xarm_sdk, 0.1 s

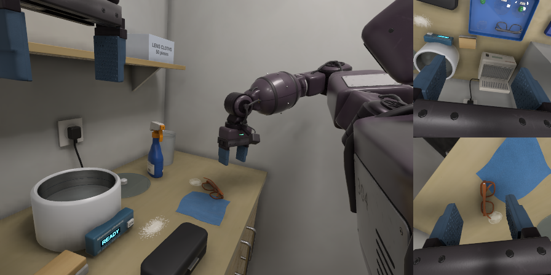R 464 -378 166, -1 0 -100, 54 84 -1, 63. L 520 119 409, 0 0 -100, 0 100 0, 94. Camera 294 287 415, 36 -90 -26, -92 -39 9
right.set_servo_cartesian([464.3, -378.3, 165.7, -179.6, -0.6, 147.3])
right.set_gripper_position(566)
left.set_servo_cartesian([520.0, 119.5, 409.4, -180.0, 0.0, -180.0])
left.set_gripper_position(850)

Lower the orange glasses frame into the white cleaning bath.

right.set_servo_cartesian([479.5, -387.9, 117.7, -180.0, -0.3, 141.3])
left.set_servo_cartesian([520.1, 119.5, 409.3, -180.0, 0.0, -180.0])
